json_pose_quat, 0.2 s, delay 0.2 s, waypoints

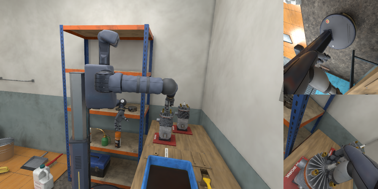R 561 97 273, 1 2 -100, 33 94 2, 15, tips 14 32 124, 24 60 125, 7 62 125, -10 41 57, -21 41 52. L 199 149 119, 26 -88 -40, 57 -20 80, 96, tips 15 12 123, 21 -106 124, 4 -106 125, -13 -107 122, -28 -104 102. Base. Camera 116 -969 602, 20 96 -18, 98 -19 5
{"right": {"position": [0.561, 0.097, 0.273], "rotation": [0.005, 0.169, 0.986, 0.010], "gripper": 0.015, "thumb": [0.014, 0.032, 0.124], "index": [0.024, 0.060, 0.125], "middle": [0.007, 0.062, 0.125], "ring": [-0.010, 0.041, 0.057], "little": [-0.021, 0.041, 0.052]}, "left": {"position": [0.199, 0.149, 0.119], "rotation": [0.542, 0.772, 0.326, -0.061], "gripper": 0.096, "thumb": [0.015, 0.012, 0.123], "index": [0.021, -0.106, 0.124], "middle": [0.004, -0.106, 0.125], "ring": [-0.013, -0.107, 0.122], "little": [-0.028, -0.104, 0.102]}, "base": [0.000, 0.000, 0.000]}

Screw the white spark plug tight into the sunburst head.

{"right": {"position": [0.561, 0.098, 0.273], "rotation": [0.001, 0.426, 0.905, 0.010], "gripper": 0.000, "thumb": [0.017, 0.047, 0.120], "index": [0.022, 0.054, 0.123], "middle": [0.006, 0.056, 0.123], "ring": [-0.010, 0.043, 0.056]}, "left": {"position": [0.199, 0.150, 0.120], "rotation": [0.543, 0.772, 0.324, -0.060]}}
